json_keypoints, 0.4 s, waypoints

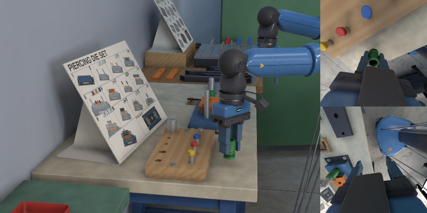R 280 -120 112, 0 0 -100, -99 11 0, 70. L 448 374 50, 0 0 -100, -75 -66 0, 31. Base. Camera 579 1573 513, 4 -96 -28, -100 -4 -1
{"right": {"points": [279.8, -120.0, 232.4, 324.7, -124.8, 112.5, 235.3, -115.3, 112.3]}, "left": {"points": [447.5, 373.8, 169.6, 428.8, 357.2, 49.5, 467.0, 390.5, 49.6]}, "base": [0.0, 0.0, 0.000]}

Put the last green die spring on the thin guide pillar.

{"right": {"points": [279.6, -120.4, 232.5, 324.6, -125.2, 112.6, 235.1, -115.7, 112.4]}, "left": {"points": [466.2, 256.1, 247.9, 456.9, 252.4, 127.9, 476.1, 259.8, 127.9]}, "base": [-0.1, 0.0, 0.000]}
